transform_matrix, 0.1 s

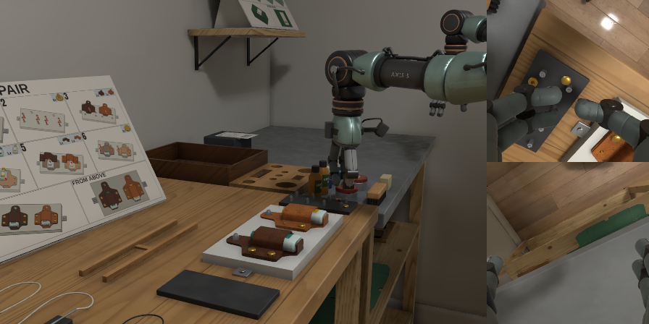R 546 -237 153, 0 0 -100, 0 100 0, 126, tips 0 -75 146, 12 74 147, -12 74 147. L 438 348 51, 2 -1 -100, -81 59 -3, 11, tips 0 15 129, 12 -13 131, -12 -14 130. Base. Camera -193 1120 326, 76 -62 -22, -63 -78 0
right matrix: -1.000 0.000 -0.002 0.546 0.000 1.000 -0.002 -0.237 0.002 -0.002 -1.000 0.153; gripper: 0.126; thumb: 0.000 -0.075 0.146; index: 0.012 0.074 0.147; middle: -0.012 0.074 0.147
left matrix: -0.587 -0.810 0.024 0.438 -0.810 0.586 -0.014 0.348 -0.002 -0.028 -1.000 0.051; gripper: 0.011; thumb: 0.000 0.015 0.129; index: 0.012 -0.013 0.131; middle: -0.012 -0.014 0.130
base: 0.000 0.000 0.000

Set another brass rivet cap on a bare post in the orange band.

right matrix: -1.000 0.000 -0.002 0.545 0.000 1.000 -0.001 -0.237 0.002 -0.001 -1.000 0.153
left matrix: -0.652 -0.758 0.001 0.435 -0.758 0.652 0.001 0.338 -0.002 0.000 -1.000 0.035; thumb: 0.000 0.015 0.130; index: 0.012 -0.014 0.131; middle: -0.012 -0.014 0.131
